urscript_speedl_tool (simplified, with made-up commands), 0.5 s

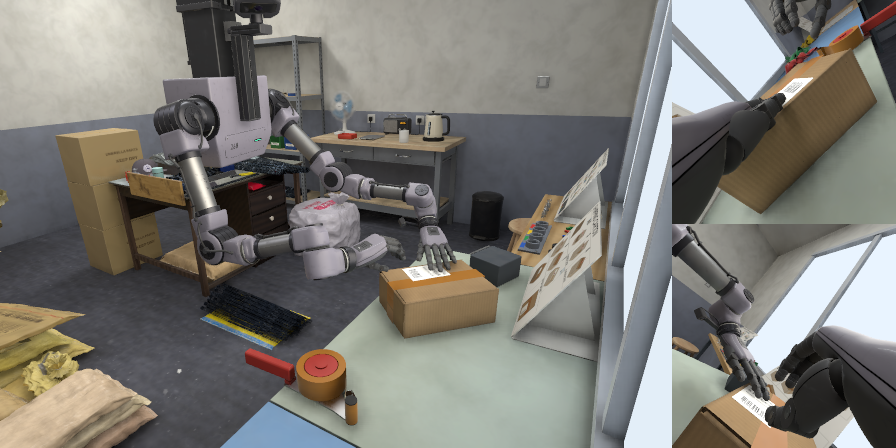R 128 479 991, 65 67 36, 58 -74 33, 31, tips 15 24 125, 22 69 125, 5 70 125, -13 70 122, -33 70 109. L 269 584 1131, 1 95 -30, 0 30 95, 29, tips 55 -104 75, 30 -143 98, 5 -153 102, -20 -144 99, -45 -123 84. Base. Camera 646, -1 35 94, 100 3 0

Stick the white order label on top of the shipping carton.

right: speedl(in_tool([-0.030, -0.177, -0.071, 0.41, 0.06, -0.30]), a=5)
right: rq_move(134)
right: set_thumb([0.000, -0.011, 0.000])
right: set_index([0.002, 0.014, 0.000])
right: set_middle([0.000, 0.011, 0.000])
right: set_ring([-0.002, 0.011, 0.000])
right: set_little([-0.002, 0.013, 0.000])
left: speedl(in_tool([0.088, -0.032, -0.032, 0.00, 0.00, 0.00]), a=5)
left: rq_move(180)
left: set_thumb([0.000, 0.000, 0.000])
left: set_index([-0.001, -0.004, -0.005])
left: set_middle([0.000, -0.008, -0.010])
left: set_ring([0.000, -0.003, -0.003])
left: set_little([0.000, 0.000, 0.000])
set_base([0.000, 0.000, 0.000])
